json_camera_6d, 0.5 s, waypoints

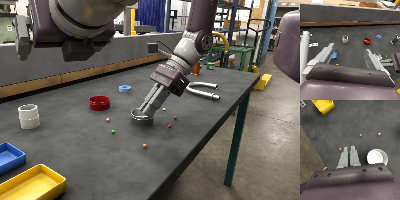R -7 26 585, -58 81 -2, -47 -32 82, 8. L -151 -85 373, -53 15 83, 82 -15 55, 94. Camera 305, 5 -94 -35
{"right": {"position": [-0.007, 0.026, 0.585], "rotation": [-0.662, -0.487, -0.570, -0.470, -0.323, 0.822], "gripper": 0.008}, "left": {"position": [-0.151, -0.085, 0.373], "rotation": [-0.210, -0.977, 0.041, 0.821, -0.153, 0.549], "gripper": 0.094}}

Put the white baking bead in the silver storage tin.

{"right": {"position": [-0.012, -0.001, 0.674], "rotation": [-0.781, -0.533, -0.325, -0.141, -0.357, 0.923], "gripper": 0.000}, "left": {"position": [-0.151, -0.085, 0.373], "rotation": [-0.209, -0.977, 0.042, 0.821, -0.152, 0.550], "gripper": 0.094}}
